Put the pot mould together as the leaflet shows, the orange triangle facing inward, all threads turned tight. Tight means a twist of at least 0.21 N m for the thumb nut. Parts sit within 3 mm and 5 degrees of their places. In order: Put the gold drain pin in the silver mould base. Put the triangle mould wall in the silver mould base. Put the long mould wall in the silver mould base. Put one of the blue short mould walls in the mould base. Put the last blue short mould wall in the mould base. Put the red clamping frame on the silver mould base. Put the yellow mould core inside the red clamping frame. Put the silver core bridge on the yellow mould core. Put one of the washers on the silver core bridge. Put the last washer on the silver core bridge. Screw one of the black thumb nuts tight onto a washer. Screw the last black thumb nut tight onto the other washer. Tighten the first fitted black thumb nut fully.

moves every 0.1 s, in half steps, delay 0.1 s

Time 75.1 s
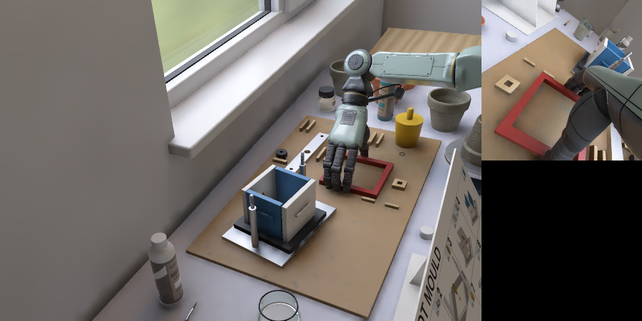C533 R555675499505600494450498414115t520476641i527634644m505634644r484634641e629599479

R490412491500510500500t498519506m500494502r500498501
R482400482500520500500t499518505i500484505
R471400473499530498500t500517504i500486504m500495501
R459406463499542498500t500515504i500488504m500496501
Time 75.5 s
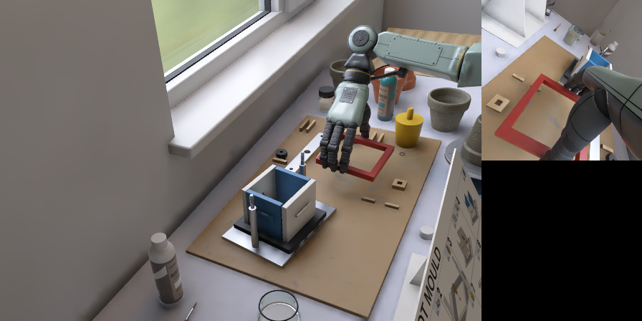C533 R553659497504600495443499418115t519476641i527633645m505634645r484634641e632600476

R449416456498552501500t499513504
R445432451498556501500
R444444449498558501500t498512503
R447454450499558503500t498511503i500488504m500496501
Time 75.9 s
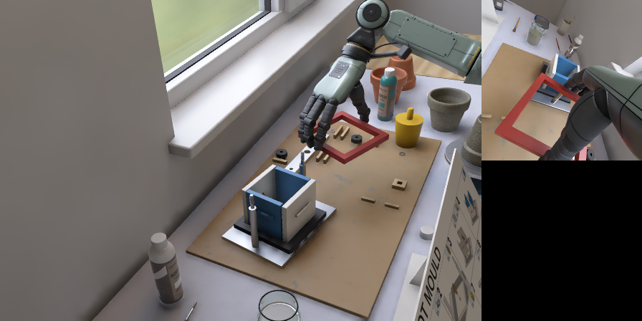C533 R542640488503600494417499445115t520476641i527634645m505635645r484635641e636602470

R448464452501556502500
R448474452500554500500
R446482453499554503500
R447486455499554503500
